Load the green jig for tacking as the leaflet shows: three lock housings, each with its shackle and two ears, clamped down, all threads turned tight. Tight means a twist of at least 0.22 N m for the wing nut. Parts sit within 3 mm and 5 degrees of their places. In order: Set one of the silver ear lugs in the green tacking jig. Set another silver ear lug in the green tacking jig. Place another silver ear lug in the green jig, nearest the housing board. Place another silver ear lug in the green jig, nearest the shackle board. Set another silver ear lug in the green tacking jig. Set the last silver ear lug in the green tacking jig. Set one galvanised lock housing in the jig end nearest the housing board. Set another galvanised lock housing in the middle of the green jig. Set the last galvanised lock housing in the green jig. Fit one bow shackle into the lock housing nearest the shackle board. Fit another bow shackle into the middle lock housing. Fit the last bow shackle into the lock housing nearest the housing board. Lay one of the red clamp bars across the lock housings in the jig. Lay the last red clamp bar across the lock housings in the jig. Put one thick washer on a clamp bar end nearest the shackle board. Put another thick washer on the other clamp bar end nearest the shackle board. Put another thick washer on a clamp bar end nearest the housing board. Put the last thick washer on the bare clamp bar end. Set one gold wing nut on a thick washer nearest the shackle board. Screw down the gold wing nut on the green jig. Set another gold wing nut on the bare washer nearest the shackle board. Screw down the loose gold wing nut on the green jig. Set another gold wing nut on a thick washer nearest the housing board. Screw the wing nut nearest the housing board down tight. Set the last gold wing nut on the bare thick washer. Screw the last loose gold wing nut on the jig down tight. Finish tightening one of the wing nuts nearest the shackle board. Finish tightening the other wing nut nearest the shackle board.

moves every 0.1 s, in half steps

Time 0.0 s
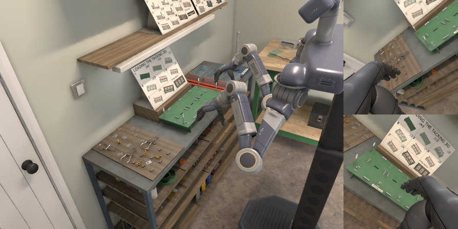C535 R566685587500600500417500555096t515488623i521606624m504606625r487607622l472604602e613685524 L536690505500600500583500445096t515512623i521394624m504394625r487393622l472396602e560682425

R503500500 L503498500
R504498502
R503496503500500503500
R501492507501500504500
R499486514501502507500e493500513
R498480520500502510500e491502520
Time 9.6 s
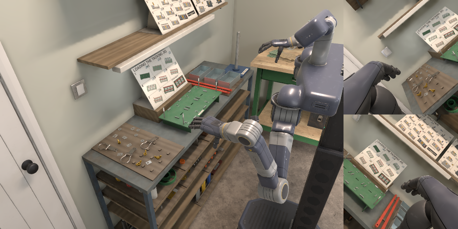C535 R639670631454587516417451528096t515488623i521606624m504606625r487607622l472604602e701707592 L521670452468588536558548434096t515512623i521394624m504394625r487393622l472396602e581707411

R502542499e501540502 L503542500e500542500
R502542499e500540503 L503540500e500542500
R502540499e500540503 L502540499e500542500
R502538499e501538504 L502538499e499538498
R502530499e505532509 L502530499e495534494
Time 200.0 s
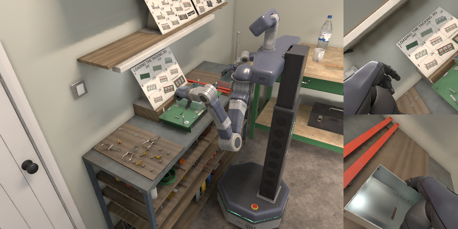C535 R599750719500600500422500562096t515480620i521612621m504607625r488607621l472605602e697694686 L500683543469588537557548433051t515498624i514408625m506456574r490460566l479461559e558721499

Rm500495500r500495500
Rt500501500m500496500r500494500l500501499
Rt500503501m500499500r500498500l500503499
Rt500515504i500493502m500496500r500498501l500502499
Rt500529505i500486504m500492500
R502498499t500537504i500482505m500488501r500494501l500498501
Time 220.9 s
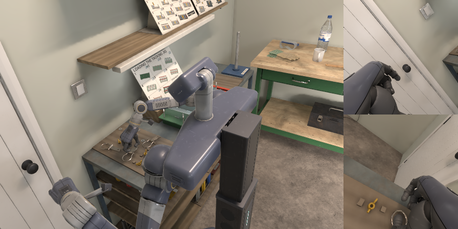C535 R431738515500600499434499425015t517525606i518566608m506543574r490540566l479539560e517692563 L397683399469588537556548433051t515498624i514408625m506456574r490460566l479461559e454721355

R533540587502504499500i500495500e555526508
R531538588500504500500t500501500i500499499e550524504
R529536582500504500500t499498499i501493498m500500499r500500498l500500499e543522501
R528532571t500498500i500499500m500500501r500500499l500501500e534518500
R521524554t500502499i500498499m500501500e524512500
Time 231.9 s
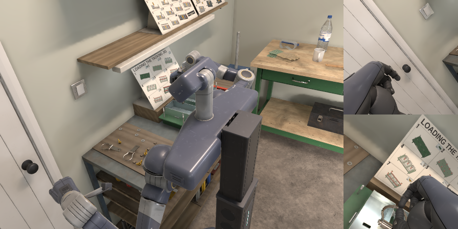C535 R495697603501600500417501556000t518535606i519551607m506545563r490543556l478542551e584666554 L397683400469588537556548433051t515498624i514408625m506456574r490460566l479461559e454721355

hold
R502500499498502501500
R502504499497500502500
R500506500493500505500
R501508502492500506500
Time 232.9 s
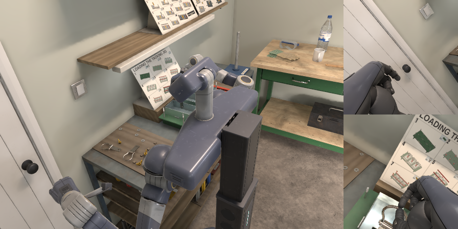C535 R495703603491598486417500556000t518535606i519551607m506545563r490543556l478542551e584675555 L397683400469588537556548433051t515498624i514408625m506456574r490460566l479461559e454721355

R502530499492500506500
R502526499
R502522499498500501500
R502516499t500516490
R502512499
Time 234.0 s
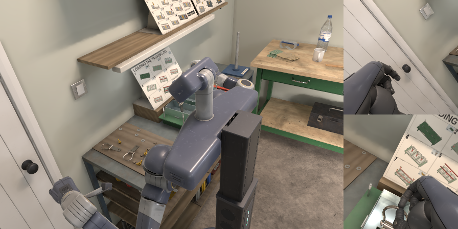C535 R495711603488598481417500556000t518536606i519551607m506545563r490543556l478542551e584680554 L397683400469588537556548433051t515498624i514408625m506456574r490460566l479461559e454721355

R497498492
R497498492
R499498491
hold
hold
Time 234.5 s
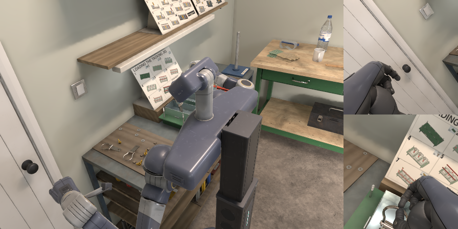C535 R493711601488598481417500556000t518536606i519551607m506545563r490543556l478542551e584680554 L397683400469588537556548433051t515498624i514408625m506456574r490460566l479461559e454721355

R502498499
hold
hold
R500502500
R501506502
R500510500
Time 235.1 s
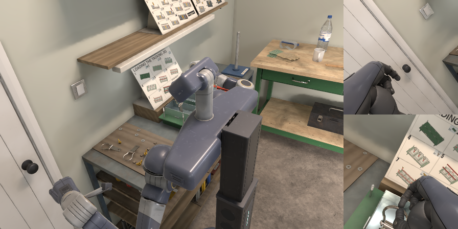C535 R493712601488598481417500556000t518536606i519551607m506545563r490543556l478542551e584681554 L397683400469588537556548433051t515498624i514408625m506456574r490460566l479461559e454721355

R502510499
R500510497
R502508499
R502504499
R502502499
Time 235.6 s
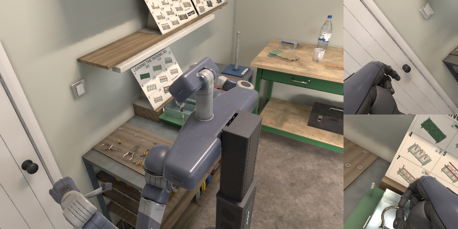C535 R493714602488597481417500556000t518536606i519552608m506545563r490543556l478542551e584682554 L397683400469588537556548433051t515498624i514408625m506456574r490460566l479461559e454721355

hold
hold
hold
R498498501
R493498505t500515491i503486490
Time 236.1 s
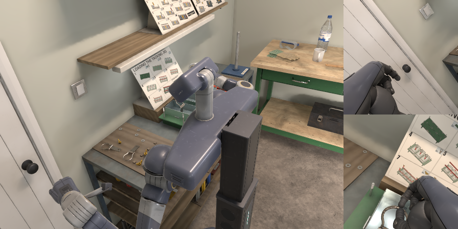C535 R493715602488597481417501556000t518536606i519552608m506545563r490543556l478542551e584682554 L397683400469588537556548433051t515498624i514408625m506456574r490460566l479461559e454721355

R493498507e492494506
R493500507e493494505
R493500507e493498505
R495500506e492502506
R497498502e495500503
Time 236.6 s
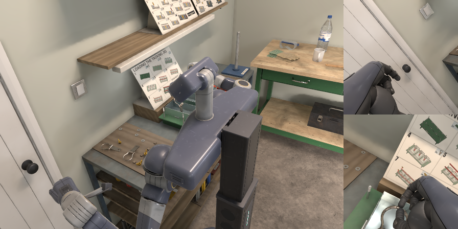C535 R491715604488597481417501556000t518536606i519552608m506545563r490543556l478542551e581681556 L397683400469588537556548433051t515498624i514408625m506456574r490460566l479461559e454721355

Re498500501
R502498499
hold
hold
R502498499
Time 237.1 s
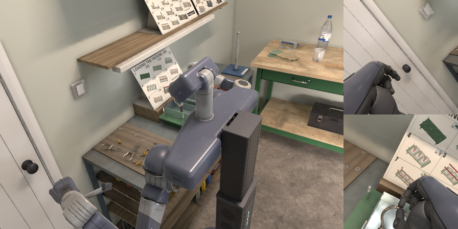C535 R491715604488597481417501556000t517536606i519552608m506545563r490543556l478542551e581681556 L397683400469588537556548433051t515498624i514408625m506456574r490460566l479461559e454721355

R502492499
R502484499
R500482497
R500482497
hold
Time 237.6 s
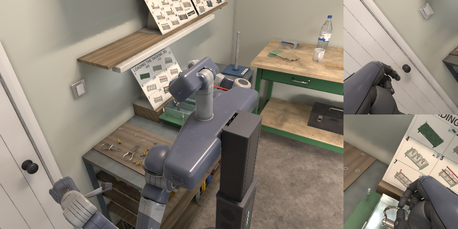C535 R490711604488597481417500556000t516536606i519551608m506545563r490543556l478542551e581680556 L397683400469588537556548433051t515498624i514408625m506456574r490460566l479461559e454721355

R502494499
hold
Rt503514492i503486489
hold
hold
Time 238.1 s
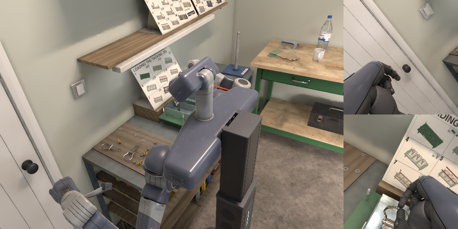C535 R491711604488597481417500556000t516536606i519551608m506545563r490543556l478542551e581680556 L397683400469588537556548433051t515498624i514408625m506456574r490460566l479461559e454721355

R503498498
R505498494500502500500
R507498493
R509498489500502500500
R511498487500504500500e515496490
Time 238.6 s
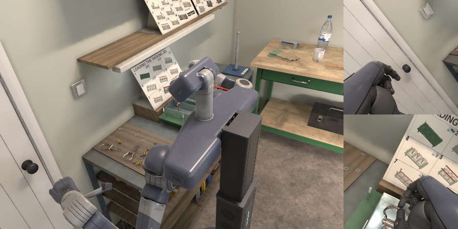C535 R492711602488597482418500557000t516536606i519551608m506545563r490543556l478542551e582680555 L397683400469588537556548433051t515498624i514408625m506456574r490460566l479461559e454721355

R512498486500506500500e516496488
R512498486e515498490
R509500489500504500500e511500492
R507498493e508498494
R505498494e507500495
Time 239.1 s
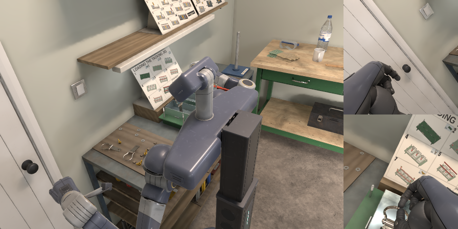C535 R494711600487598482420500560000t516536606i519551608m506545563r490543556l478542551e586679553 L397683400469588537556548433051t515498624i514408625m506456574r490460566l479461559e454721355

Re503500498
hold
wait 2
R502502499
R504506499
R504508499
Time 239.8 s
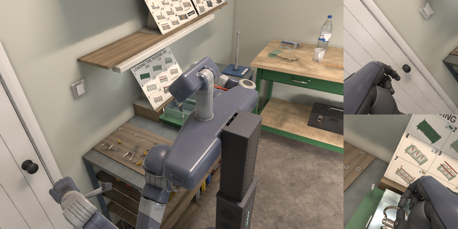C535 R494712600487598482420500560000t516536606i519551608m506545563r490543556l478542551e586680553 L397683400469588537556548433051t515498624i514408625m506456574r490460566l479461559e454721355

R502508499
R500508497
R500508497
R502504499
hold
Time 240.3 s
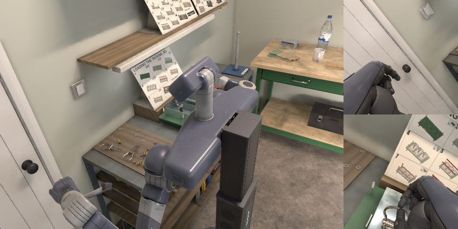C535 R494714600487597482420500560000t516536606i519551608m506545563r490543556l478542551e586681552 L397683400469588537556548433051t515498624i514408625m506456574r490460566l479461559e454721355

hold
hold
R502514499
R502530499
R502540499e504516495
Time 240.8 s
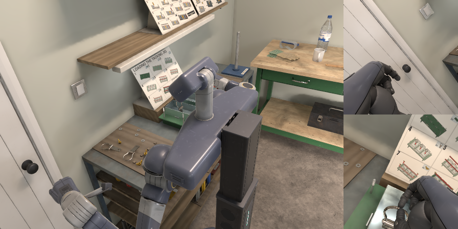C535 R494719600487597482420500560000t516536606i519551608m506545563r490543556l478542551e586684552 L397683400469588537556548433051t515498624i514408625m506456574r490460566l479461559e454721355

R502540499
R502538496
R502534496t504514492i503486488
R502520499
hold
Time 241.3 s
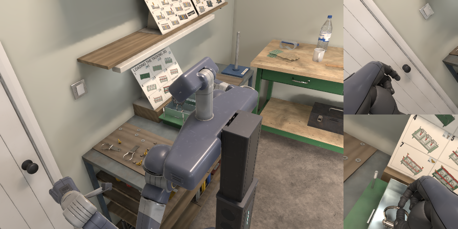C535 R495727600486597482420500560000t517536606i519551608m506545563r490543556l478542551e587688551 L397683400469588537556548433051t515498624i514408625m506456574r490460566l479461559e454721355

hold
hold
R502504496t502507497i501492495
Rt500500501i500499500
Rt499498500i499501500
Rt499497500i498503500
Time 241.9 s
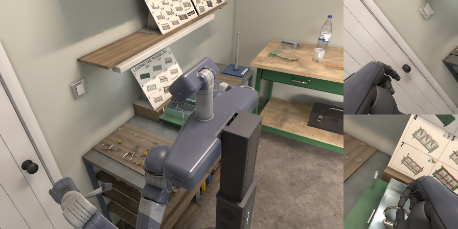C535 R494727600487598482420500560000t516535606i520552608m506545563r490543556l478542551e587688551 L397683400469588537556548433051t515498624i514408625m506456574r490460566l479461559e454721355

Rt500496500i499504500
R502500499t500492500i498512500m500499503r500499502l500499501
Rt500491500i498514500m500499506r500496503l501498505
Rt500495500m500500507r500499505l500499504
Ri499504500m500500506r500499503l501498504
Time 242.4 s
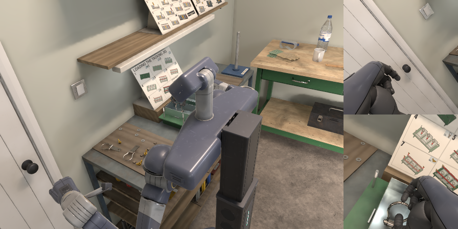C535 R495727600487597482420500560015t516526606i517568608m506544569r490541560l478540555e587688551 L397683400469588537556548433051t515498624i514408625m506456574r490460566l479461559e454721355

Rm500500505r500501505l500499504
R502494499m500500504l501499504
R502484499r500501503
R500472497r500500502
R495458493e499476506
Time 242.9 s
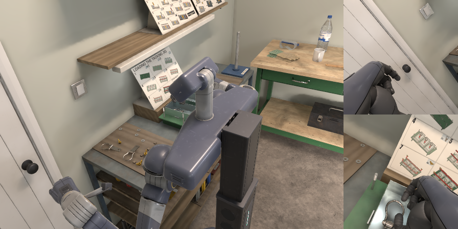C535 R494723600487598482420500560015t517526606i517567608m506544574r490541565l479539559e587687551 L397683400469588537556548433051t515498624i514408625m506456574r490460566l479461559e454721355

R483452480500498500500r500499501e499466508
R464454459502492499500r500499501
R445462441502484499500
R436468430502476499500e470478524
R429478425503468498500e461484528
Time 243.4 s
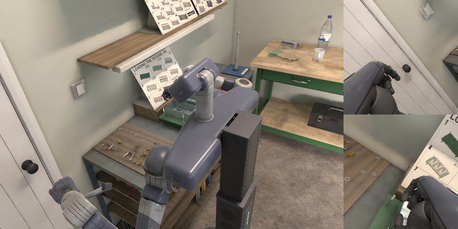C535 R482713586491598482412500548015t517526606i517567608m506544574r490540566l479539559e582679556 L397683400469588537556548433051t515498624i514408625m506456574r490460566l479461559e453721355

R428486423504462499500e450494530
R427492422504458499500e442500532
R430496422504456499500e434496532
R431500424504454499500e430498530
R432502425506452501500e428504527
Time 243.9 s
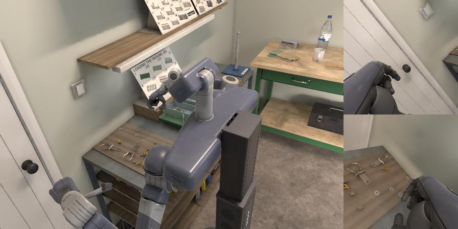C535 R462712566499599485400500509015t517526606i517567608m506544574r490540566l479539559e566678564 L397683400469588537556548433051t515498624i514408625m506456574r490460566l479461559e454721355

R435504429506452501500e423506523
R437508432506452501500e422508518
R438512434507452503500e419510514
R440516432507452503500e415512509
R438518431507452503500e409510503
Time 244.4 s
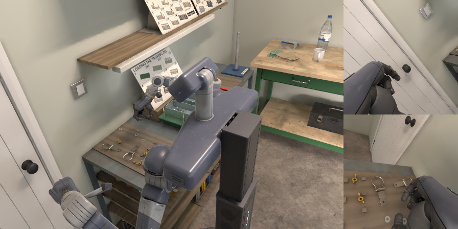C535 R445715547504600492407500464015t517526606i517567608m506544574r490540566l479539559e544680568 L397683400469588537556548433051t515498624i514408625m506456574r490460566l479461559e454721355

R438520431505452504500e407512497
R438526431505454504500e407520490
R438532431505454504500e404522482
R438540431503454505500e408516477
R440548432503456505500
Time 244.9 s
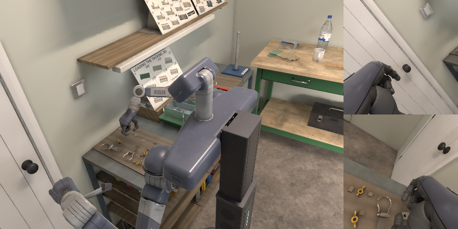C535 R427724528503600497431500427015t517526606i517567608m506544574r490540566l479539559e519684565 L397683399469588537556548433051t515498624i514408625m506456574r490460566l479461559e454721355

R443556437503462505500
R449566443503466505500
R459574453503472505500
R471578466501478504500e456532465
R484570482500486503500
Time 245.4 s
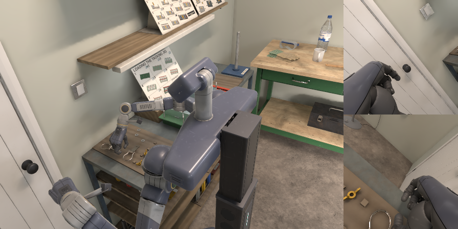C535 R416742516501600500453500412015t517526606i517567608m506544574r490540566l479539559e500693555 L397683399469588537556548433051t515498624i514408625m506456574r490460566l479461559e454721355

R494552492
R500532497
R503512500
R503502500
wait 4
R504498502
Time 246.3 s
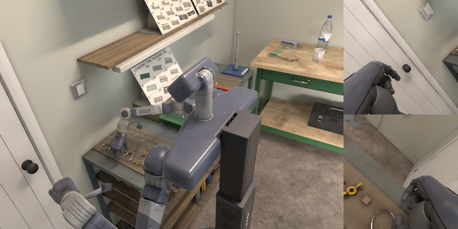C535 R414750515500600500455500411015t517526606i517567608m506544574r490540566l479539559e499697553 L397683399469588537556548433051t515498624i514408625m506456574r490460566l479461559e454721355

hold
R504498502
hold
hold
R505510497t501504501i501496500
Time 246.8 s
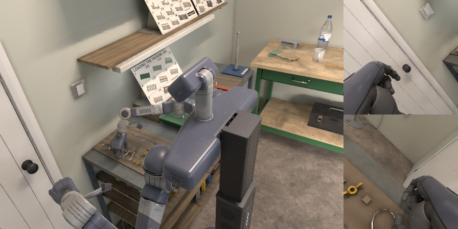C535 R415750515500600500455500411015t517526606i517567608m506544574r490540566l479539559e499697553 L397683399469588537556548433051t515498624i514408625m506456574r490460566l479461559e454721355

R507524495t501502500i501497499
R508536497501498502500t501507498i501493497m500500498r500500498l500501499
R506538498t500501500i500499500m500500501r499500500l500500501
R504532499t500504498i500495498m500500499r500500499l500500499
R502522499t500499501i500502501m500500501r500500501l500500501
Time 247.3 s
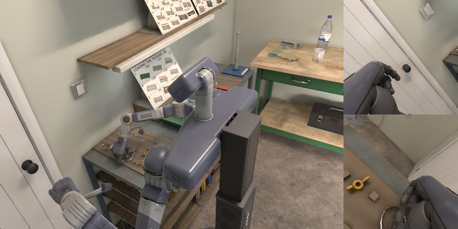C535 R416759515500600500455500411006t517532605i518561606m506544573r490540565l479539559e500701551 L397683399469588537556548433051t515498624i514408625m506456574r490460566l479461559e454721355

R503510500500500500500
R503502500e496494501
hold
hold
Rt500504500i500497501
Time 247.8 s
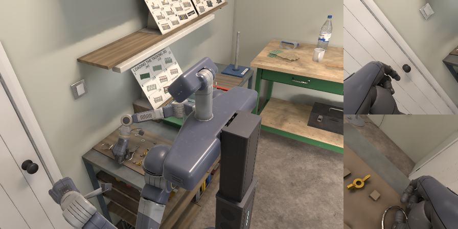C535 R415760514500600500455500411008t518530606i518564607m506544574r490540566l479539560e500701551 L397683399469588537556548433051t515498624i514408625m506456574r490460566l479461559e454721355

Rt500505500i500496501
R503498500i500495500
Ri500495500
Ri501495500
Rt500501500i501495500
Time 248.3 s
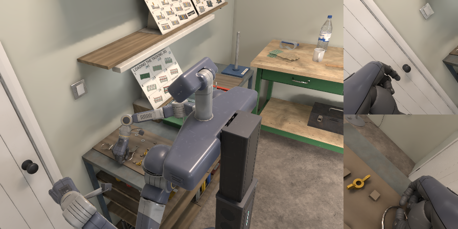C535 R415760515500600500455500411000t518535606i519556608m507544574r490540566l479539560e500701551 L397683399469588537556548433051t515498624i514408625m506456574r490460566l479461559e454721355

Rt500502500i501495500
Rt500503500i500495500
Rt500499500i500499500
Rt501505496i501495496m500500499r500500499l500500499
Rt501511493i502490493m500500497r500500497l501500497
Rt502515491i503487491
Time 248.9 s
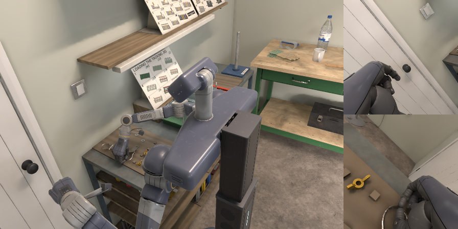C535 R415760514500600500455500411000t518536606i520552607m507544572r490540564l479539558e500701551 L397683399469588537556548433051t515498624i514408625m506456574r490460566l479461559e454721355

Rt502513493i502489493m500500497r500500497l501501497
R503494500t502513493i502488493m500500497r500500497l501500498
R503488500m500500497l500500498
R503482500t502514492i503488492m500500497r500500497l500500498
R503478500
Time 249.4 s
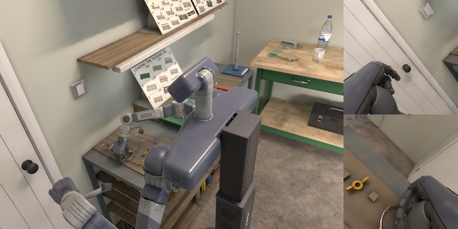C535 R415758515500600500455500411000t518537606i519552608m507544567r490540560l479540554e500700552 L397683399469588537556548433051t515498624i514408625m506456574r490460566l479461559e454721355

R503470500m500500497r500501497l500501498
R502464499i503487491m500500497l500501498
R502462499t502516490m500500497l500501498
R503462500m500501498r499501498
R504462499m500501498l500501499
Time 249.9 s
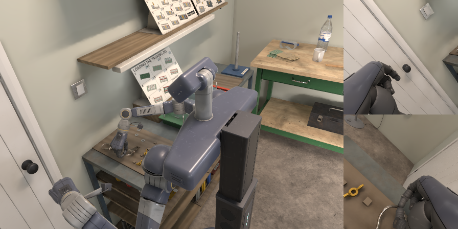C535 R415748515500600500455500411000t518537606i519552607m507545563r490541557l478541552e500697553 L397683399469588537556548433051t515498624i514408625m506456574r490460566l479461559e454721355

R504462499e497476507
R503462500r500502499
R503460500
R503462500
R503462500
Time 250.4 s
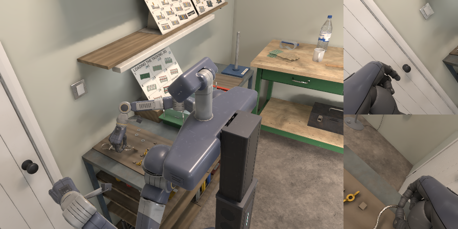C535 R415739514500600500455500411000t518537607i519552607m507545562r490543556l478542551e500692555 L397683399469588537556548433051t515498624i514408625m506456574r490460566l479461559e454721355

R503462500
R503460500
R503454500e495472503
R504448499e495468503
R507440500502502499500e501468504
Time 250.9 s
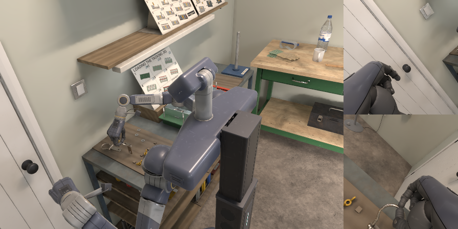C535 R416726514500600500455500411000t519537607i519552607m507545562r490543556l478542551e499686556 L397683399469588537556548433051t515498624i514408625m506456574r490460566l479461559e454721355

R512430499500506500500e499466506
R519422499500510500500e514462512
R524416500500514500500e518456514
R534414500500520500500e528456519
R543414499500526500500e539454521
